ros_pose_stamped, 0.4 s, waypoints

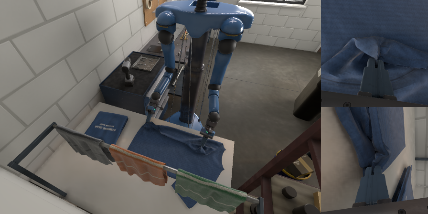R 474 -233 855, 86 0 -51, 51 0 86, 2. L 534 236 854, 63 -11 -77, -17 -99 0, 3. Base. Camera 1180 174 1902, -63 -26 -74, -36 93 -2
right_pose: {position: {x: 0.4736, y: -0.2327, z: 0.8550}, orientation: {x: 0.613, y: 0.614, z: 0.353, w: 0.350}}
right_gripper: {position: 0.0024}
left_pose: {position: {x: 0.5339, y: 0.2359, z: 0.8543}, orientation: {x: 0.936, y: -0.081, z: 0.340, w: 0.029}}
left_gripper: {position: 0.0028}
base: {forward: 0.0000, left: 0.0000, turn_left: 0.000}

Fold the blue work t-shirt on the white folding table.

right_pose: {position: {x: 0.4592, y: -0.2392, z: 0.8732}, orientation: {x: 0.624, y: 0.626, z: 0.332, w: 0.330}}
right_gripper: {position: 0.0028}
left_pose: {position: {x: 0.5326, y: 0.2374, z: 0.8713}, orientation: {x: 0.947, y: -0.082, z: 0.309, w: 0.025}}
left_gripper: {position: 0.0025}
base: {forward: 0.0001, left: 0.0001, turn_left: 0.000}
